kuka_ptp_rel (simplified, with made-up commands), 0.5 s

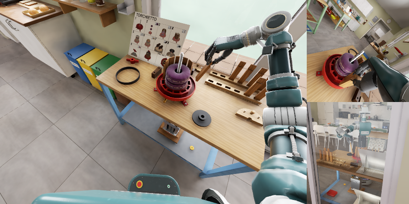R joints 61 41 -24 69 95 -95 -63, 619 -238 230, 15 22 -96, 17 96 24, 5, tips 14 35 124, 24 53 126, 6 55 125, -10 43 55, -22 42 50. Torso joints 622. Base. Camera 127 0 573, 58 4 -82, 6 -100 0

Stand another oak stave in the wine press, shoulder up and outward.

PTP_REL {A1 0.77, A2 -3.34, A3 -1.15, A4 -3.07, A5 1.13, A6 -2.55, A7 -5.08}
GRIP(0.0)
